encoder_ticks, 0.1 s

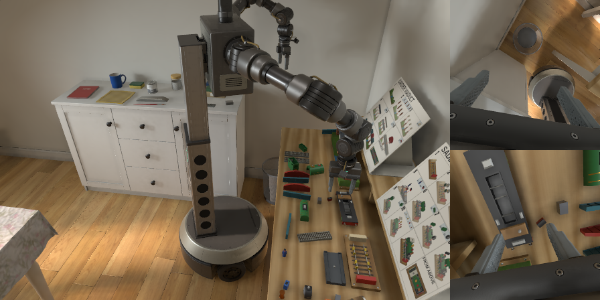R joints 82 69 -120 94 -52 -5 46, 400 -539 870, 0 0 -100, -93 38 0, 68. L joints -55 131 32 106 -55 13 140, 481 442 1059, 0 0 -100, 0 -100 0, 110. Torso joints 852. Base. Camera -206 -1445 1716, 13 83 -54, 98 -18 -3
2976,2832,683,3113,1451,1988,2572,68,1420,3536,2412,3256,1418,2198,3638,110,852,0,0,2048

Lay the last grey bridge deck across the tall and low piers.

2974,2835,682,3112,1455,1989,2568,68,1419,3539,2414,3258,1418,2198,3642,110,852,0,0,2005
